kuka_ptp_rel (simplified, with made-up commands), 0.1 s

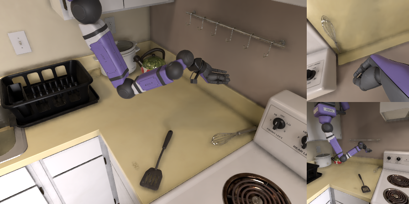R joints 29 15 113 -60 -62 -93, 568 -163 323, 89 -45 -10, 21 59 -78, 0, tips 15 44 123, 21 56 121, 3 52 123, -13 52 119, -28 53 107. Torso joints 598. Base. Camera 51 -909 850, 18 77 -61, 97 -23 -1

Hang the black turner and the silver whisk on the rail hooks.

SET_index({index_x 0.0, index_y 3.9, index_z 1.4})
